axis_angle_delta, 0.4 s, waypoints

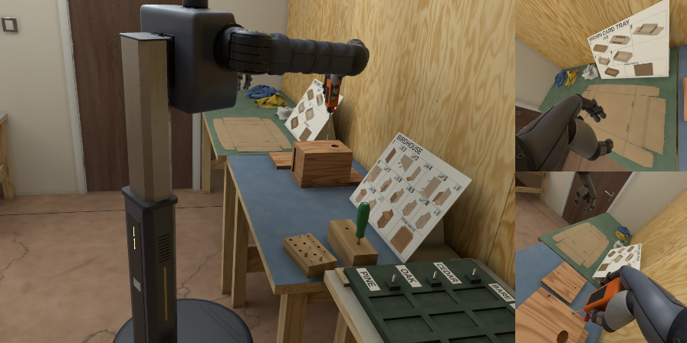R 669 -19 332, -2 1 -100, 39 92 0, 36, tips 15 21 124, 20 72 126, 4 72 125, -13 72 121, -28 68 109. L 601 433 286, -6 0 -100, -96 -27 6, 40, tips 15 -19 124, 24 -74 125, 7 -75 126, -10 -40 66, -22 -39 59. Base. Camera -699 -1107 723, 63 68 -39, 75 -66 6

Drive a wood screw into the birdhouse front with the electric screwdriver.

right position: -0.1 0.1 -0.6; rotation: -0.34 -0.89 0.32 0.1; gripper: 2.1; thumb: 0.0 3.5 -1.2; index: 0.0 -2.3 -0.6; middle: 0.1 -1.1 -0.3; ring: 0.0 -0.6 -0.1; little: 0.0 0.0 0.0
left position: 0.0 0.0 0.0; gripper: 4.0; thumb: 0.0 0.0 0.0; index: 0.0 0.0 0.0; middle: 0.0 0.0 0.0; ring: 0.0 0.0 0.0; little: 0.0 0.0 0.0
base: 0.0 0.0 0.0
